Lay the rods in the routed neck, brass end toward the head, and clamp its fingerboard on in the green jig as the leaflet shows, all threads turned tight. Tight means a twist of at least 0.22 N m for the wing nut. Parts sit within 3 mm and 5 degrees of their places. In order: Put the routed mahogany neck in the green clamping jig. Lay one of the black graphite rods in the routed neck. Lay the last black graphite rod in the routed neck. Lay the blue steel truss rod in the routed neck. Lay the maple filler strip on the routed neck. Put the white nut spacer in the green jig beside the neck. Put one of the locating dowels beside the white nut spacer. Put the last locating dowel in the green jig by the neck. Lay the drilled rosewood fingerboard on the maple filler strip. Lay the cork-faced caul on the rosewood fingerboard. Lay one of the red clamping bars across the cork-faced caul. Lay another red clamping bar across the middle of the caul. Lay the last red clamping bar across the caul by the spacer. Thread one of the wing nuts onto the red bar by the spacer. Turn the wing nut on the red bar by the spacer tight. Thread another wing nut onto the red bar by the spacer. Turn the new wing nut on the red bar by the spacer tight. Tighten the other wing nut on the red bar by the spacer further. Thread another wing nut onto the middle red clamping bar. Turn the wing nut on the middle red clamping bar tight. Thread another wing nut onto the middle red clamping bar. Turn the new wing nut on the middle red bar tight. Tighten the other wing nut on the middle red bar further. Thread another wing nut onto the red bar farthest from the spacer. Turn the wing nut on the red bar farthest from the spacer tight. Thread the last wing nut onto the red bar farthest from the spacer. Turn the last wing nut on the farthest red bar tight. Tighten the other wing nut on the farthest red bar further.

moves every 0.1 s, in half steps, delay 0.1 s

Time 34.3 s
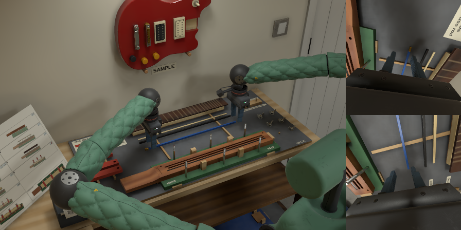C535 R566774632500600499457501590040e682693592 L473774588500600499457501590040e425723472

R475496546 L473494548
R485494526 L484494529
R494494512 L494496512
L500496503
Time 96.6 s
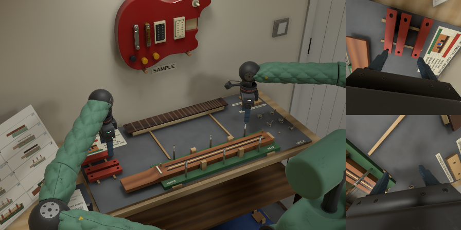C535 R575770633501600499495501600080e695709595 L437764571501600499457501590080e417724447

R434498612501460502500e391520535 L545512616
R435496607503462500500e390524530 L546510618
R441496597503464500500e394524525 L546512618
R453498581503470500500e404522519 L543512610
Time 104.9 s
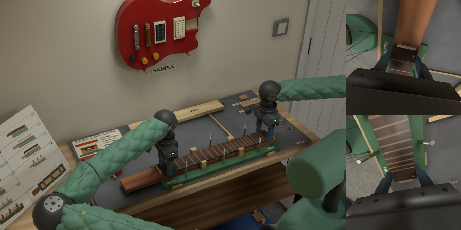C535 R593775596500600500458500591064e719714586 L492775547500600500457500590064e417725446

R502498499
hold
R502498499500498500516 L502498499500500500516
hold
hold
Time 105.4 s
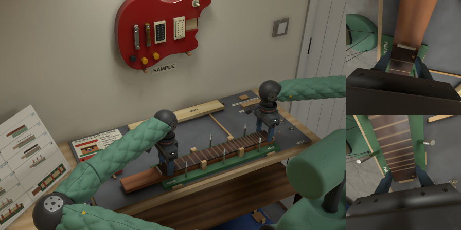C535 R593775596500600500458500591064e719714586 L492775548500600500457500590074e417725446

hold
hold
R500492497 L500492497
R500486497 L500486497
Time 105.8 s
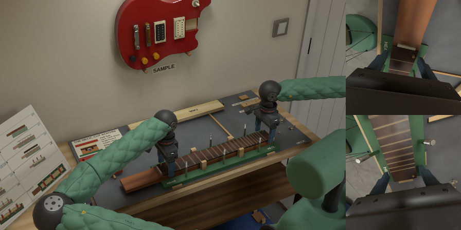C535 R594775596500600500457500590080e719714586 L492775548500600500457500590080e417725446

R500482500 L502480499
R498482501 L500480500
R494486509 L496482508
R487492520 L490486520e506492518
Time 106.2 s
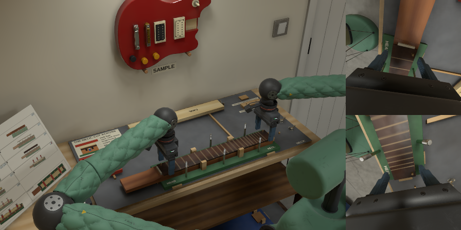C535 R593772596500600500457500590080e719713586 L492772548500600500457500590080e417724447

R478496537e465496516 L482486539
R465498554500502500503e454494522 L473486558500500500503
R453498573e439496529 L463490578
R443500588e427500533 L455498594
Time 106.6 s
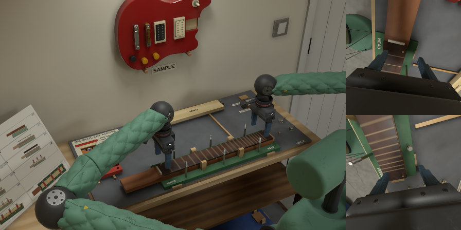C535 R588771605500600500458500591082e711712590 L487769557500600500457500590082e419722453

R437500600e416502535 L449506606
R434504605e408506537 L447510613
R435508604e406512535 L449516611
R434508605e398514534 L450516613
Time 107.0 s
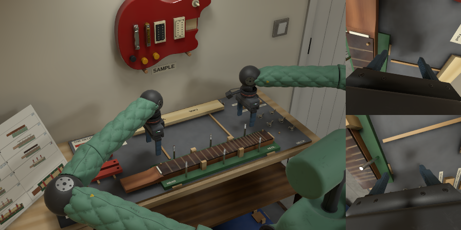C535 R574772626500600499458501591083e695712596 L477771579501600499457501590083e423722467

R432504606e396514531 L448510614
R432500606e390514527 L447502613
R439498596e395516524 L453498603
R445496587e399516519 L459498591
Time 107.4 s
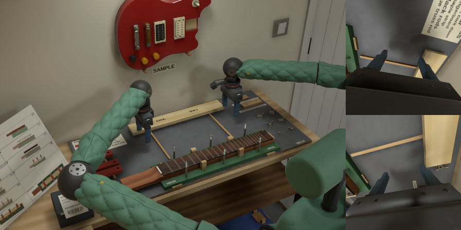C535 R561774648500600499458501591083e676713600 L466774603501600499457501590083e430723483

R456496571 L467494575
R467494552 L475496556
R480494533 L485494534
R489496516 L492496516
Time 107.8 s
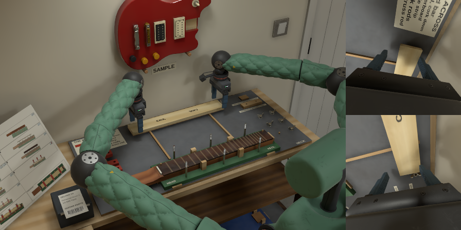C535 R552774661500600499458501591083e664714602 L459774617501600499457501590083e436724492

L498496507501502502500
R500496500
hold
hold
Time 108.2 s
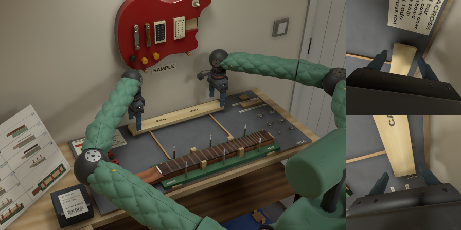C535 R551774663500600500458500591083e663715602 L458774619500600500458500591083e437724493

R502498499
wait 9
R500506497 L500506497
R500516497 L502516499
R502522499 L500522500
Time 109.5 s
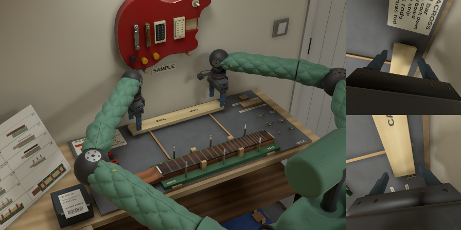C535 R551775663500600500458500591083e663716602 L458775619500600500458500591083e436725493

R502520499 L500520500
R502520499 L500520497
R502520499 L503520498
R502512499 L502512499e509512516
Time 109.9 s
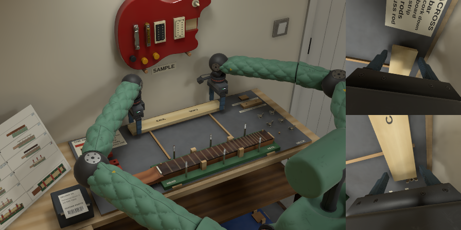C535 R551780663500600500458500591083e663718603 L458780619500600500458500591083e436728493

R502502499500498500460 L502502499502500499460
R500496497500498500460 L500496497502500499460
R502496496500500500460 L500496497500500500460
R500498497500500500460 L502496499500500500460
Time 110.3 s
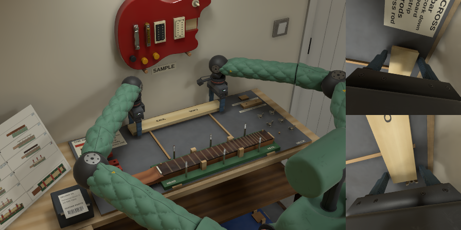C535 R551781663500600500457500590065e663718603 L458781619500600500458500591070e436727493

R502498499500500500490 L502496499500500500460
R502498499500500500490 L502496499500500500490
R502496499500500500490 L502496499500500500490
R502490499 L503490498500500500490
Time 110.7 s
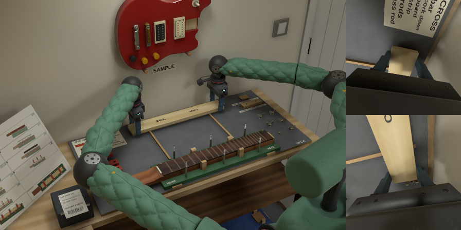C535 R551781663500600500457500590065e663718603 L458781619500600500458500591065e436728493

R502482499 L503482498
R502478496 L502476499
R502478496 L502478496
R506484491 L507484490
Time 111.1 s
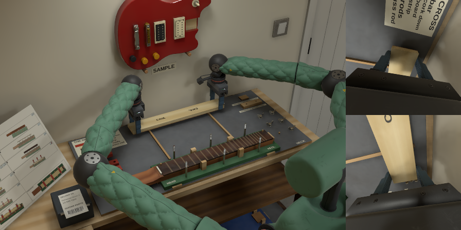C535 R551779663500600500457500590065e663717603 L458779619500600500458500591065e436726493

R511492482 L511492482
R520496463 L519494466
R529494446 L529492446e486500478
R539478426e547490492 L541480424e480494463
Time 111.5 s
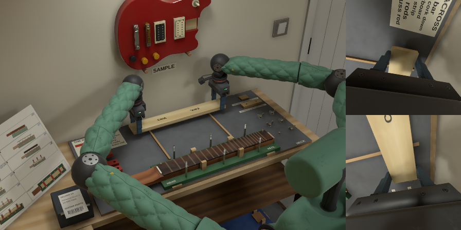C535 R553778658500600500457500590065e670716602 L460778614500600500458500591065e433726488

R550462410e558482487 L550462410e476490455
R556436398e566474481 L557438397500500500500e476482448
R560418390498500501500e570472477 L560416390e479474446
R560416387e568472474 L561416389e479474446
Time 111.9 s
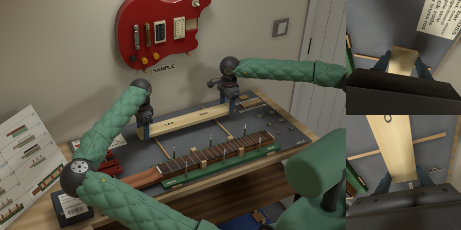C535 R564769640500600501457499590065e687709597 L471769596499600501457499590065e427720474

R562430386e565480476 L561432389e483480448
R560458387e565490476 L561458389e481490449
R558478391e562500479 L560478390e483498450
R558492394e560506480 L559490393e484502452
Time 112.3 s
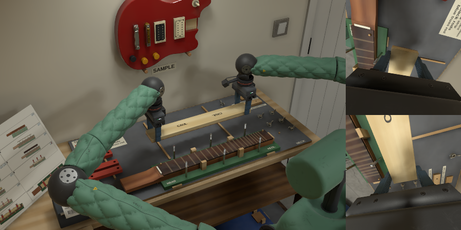C535 R576758617500600501457499590065e702705591 L483758573499600501457499590065e422716461

R554494402e551508481 L554496402e487504460
R546496418e541506484 L544496419e490504470
R537498432 L535498434e493504478
R524500455 L525502456
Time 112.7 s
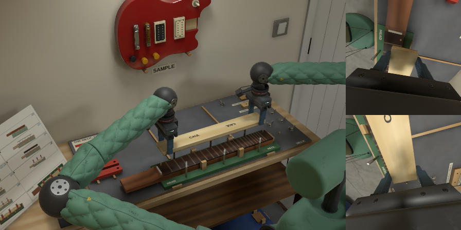C535 R586757598500600501458499591065e713705586 L493757554499600500457499590065e420716452

R514508472 L516510471
R508526487 L508526487
R504542495 L504542495
R500544497 L502546499
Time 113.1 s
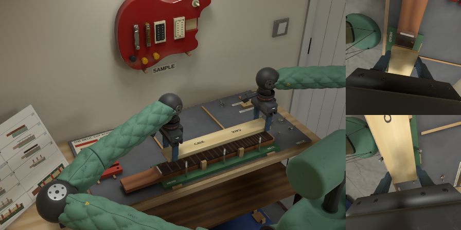C535 R589761593500600500458500591065e715708586 L496761550499600500457500590065e419718451

R500534497 L500534497
R500516497 L500516497
hold
L502496499502502499500
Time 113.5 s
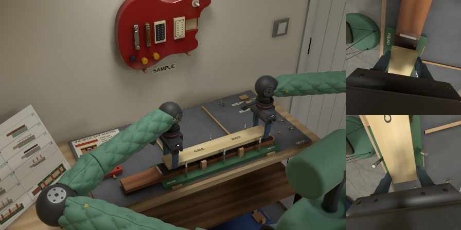C535 R589768593500600500457500591065e715710587 L496768550500600500457500590065e419721451

hold
hold
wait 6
R500498497498498501500
hold
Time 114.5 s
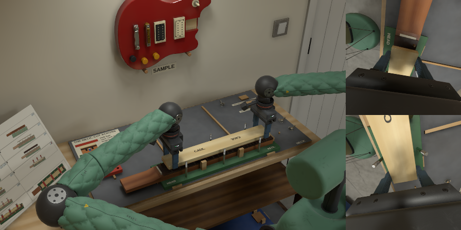C535 R589768593500600500458500591065e715710587 L496768550500600500457500590065e418721451

hold
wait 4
R500504497 L500504497
R499510498e489502506 L500512497
R499514498 L500516497
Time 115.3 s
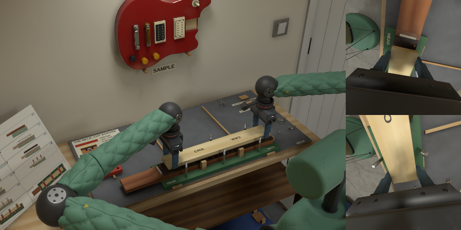C535 R589769593500600500457500591065e715711587 L496769549500600500457500590065e418722450

R500512497 L500514497
R500508497 L500508497
hold
hold
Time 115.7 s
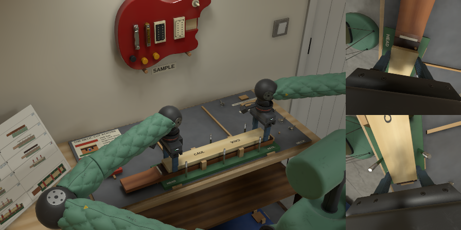C535 R589772593500600500457500590065e715711587 L496772549500600500457500590065e418723450

L502496499
hold
hold
R500496497500500500515 L502498499500502500515
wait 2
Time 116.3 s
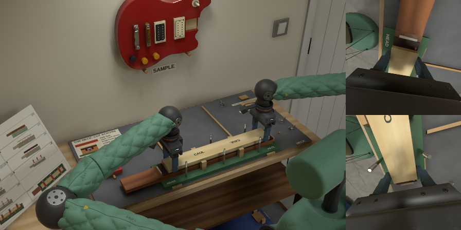C535 R589772593500600500457500591080e715711587 L496772550500600500457500590073e418723450

hold
hold
R502498499
R502494499 L500490497
R502488499 L500482497
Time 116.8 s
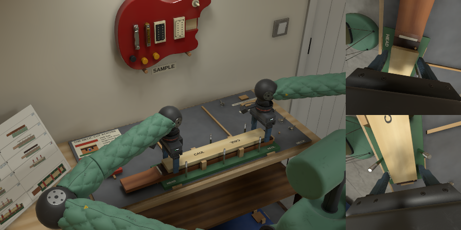C535 R589772593500600500457500590080e715711587 L496772549500600500458500591080e418723450

R500480497 L500474497
R500476497 L502472499e504484505
R506478501 L497476500e504488505
R512482506 L492484499
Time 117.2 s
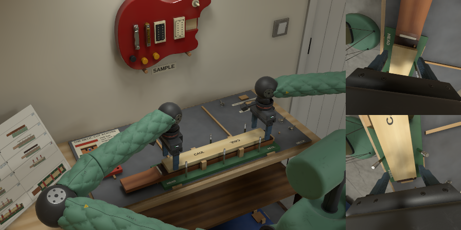C535 R589768593500600500457500590080e715710587 L496767550500600500458500591080e419720450

R525488516 L478494497
R537492530 L458496497
R554494542e539520486 L434498495500500500460
R570490553e550518477 L412500493500500500460
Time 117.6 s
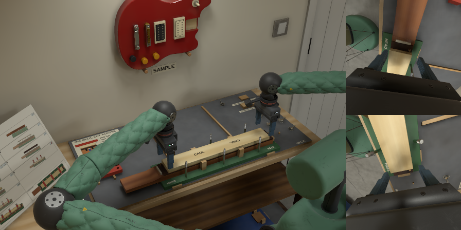C535 R596767599500600500457500590080e722712584 L488766549500600500458500591080e417722445

R587476565e558520471 L392508493501498502460
R594460572e559520468 L378522491501500502465
R590458570e548516471 L372528493
R589464568 L367528493
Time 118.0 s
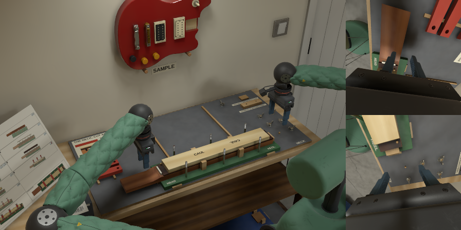C535 R614760614499600500457500590080e735716577 L464770548500600500458500591034e414728432

R573478557 L375516494
R559488545 L382506493e497512472
R540496530 L402500496
R525498516 L424498495
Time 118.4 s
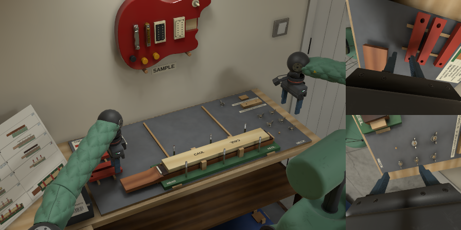C535 R626758624500600500457500590080e741720573 L440773547500600500458500591034e413731423

R513498508 L445498497
L468498497
L484498499
hold
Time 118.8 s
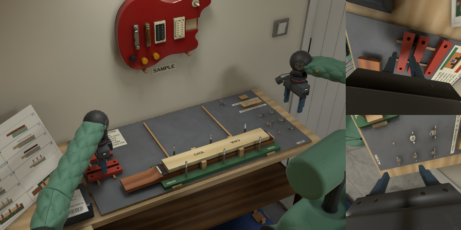C535 R628758625500600500457500590080e742720572 L431773547500600500458500591034e413732422

hold
hold
hold
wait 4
L502508499
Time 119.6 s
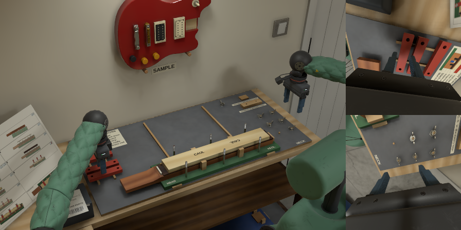C535 R628758625500600500457500590080e742720572 L431773547500600500458500591034e413732422

L502518499
L502524499
L500524500
L500524500
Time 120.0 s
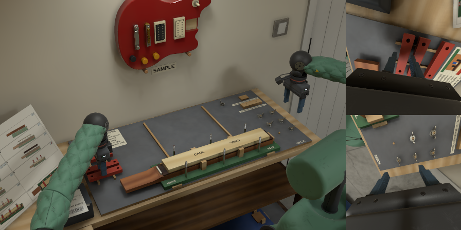C535 R628758625500600500457500590080e742720572 L431777547500600500458500591034e413734422

L502520499
L502512499
L502504499500500500466
hold
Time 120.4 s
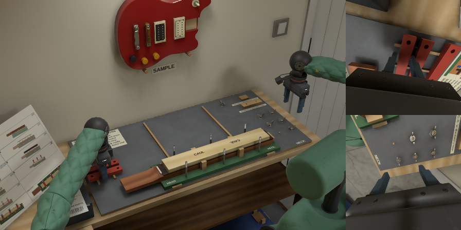C535 R628758625500600500457500590080e742720572 L431782547500600500458500591034e412735422

hold
L500496497
hold
L500490497
L502482499
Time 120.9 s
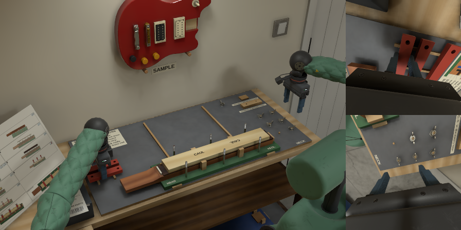C535 R628758625500600500457500590080e742720572 L431781547500600500458500591027e413735422

L502478499
L504482499
L511488502500502500500e502492519
L521490504500506500500e502488523
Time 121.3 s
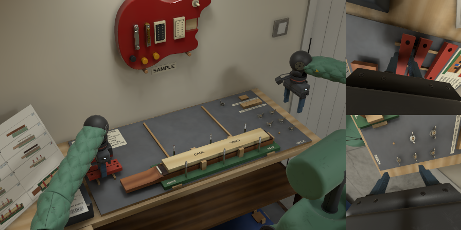C535 R628758625500600500457500590080e742720572 L432778547500600500458500591027e413734422

L540484510500512500500
L559470515500518500500
L585448523500524500500
L604428529500530500500e511466572
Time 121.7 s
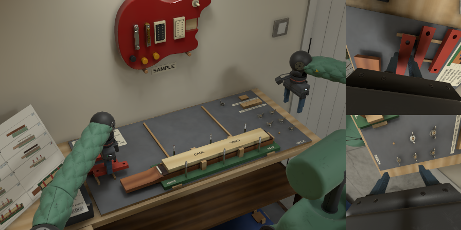C535 R628758625500600500457500590080e742720572 L441774550500600500467500594027e413730428

L617424532500534500500e516458581
L622430533500538500500e520460590
L626450535499540498500e521468592
L625470536499538498500e524472592
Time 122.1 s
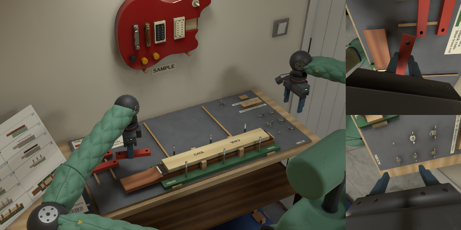C535 R628758625500600500457500590080e742720572 L464760557499600500491500600027e417722443

L626486535500538500500
L624494535502538499500
R500496497 L625498533502538499500
L625498533502538499500e541486602
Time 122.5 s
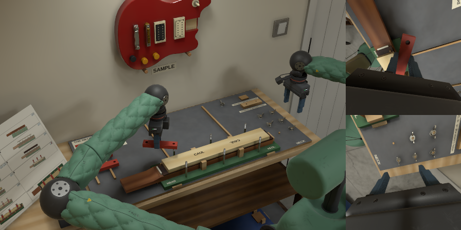C535 R628758625500600500457500590080e742720572 L490758565500600500519500598027e423718462

L625498533500538500500e547486605
L622496533499538498500e551490604
L622498533500538497500e557496605
L624498535502538499500e563494603
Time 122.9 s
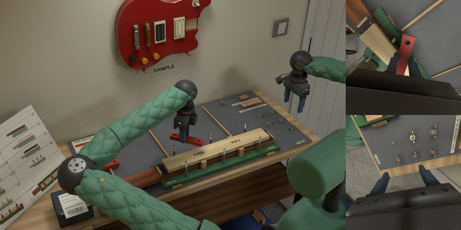C535 R628758625500600500457500590080e742720572 L516758573500600499545501589027e433715483

L621498534502536499500e567498602
L622496533500538500500e573500603
L622496533500538500500e577500599
L622496533502538499500e585498596
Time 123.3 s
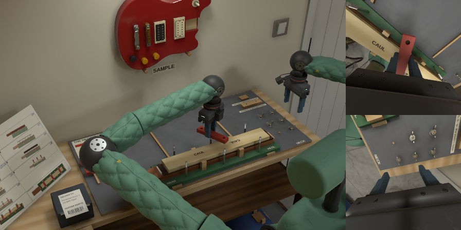C535 R628758625500600500457500590080e742720572 L542758580499600499567501574027e447713503

L622496533502538499500e587502592
L616494531502536499500e585504583
L603494527502532499500
L585494523502526499500
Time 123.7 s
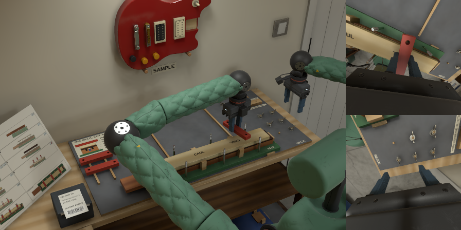C535 R628758625500600500457500590080e742720572 L566758588500600500584500554027e464711519

L562496516500518500500
L542496509500512500500
L520498503502508499500
L507502500
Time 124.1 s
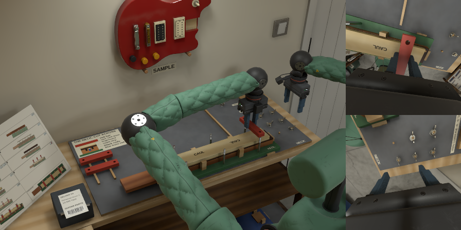C535 R628758625500600500457500590080e742720572 L578758591500600500590500543027e471712525

L500504497
L500504497
hold
hold
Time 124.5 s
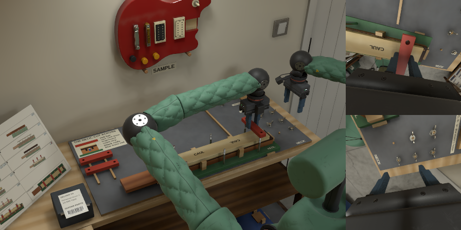C535 R628758625500600500457500590080e742720572 L579759592500600500591500542027e472713525

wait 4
L498498497
hold
L498498497
hold
hold
hold
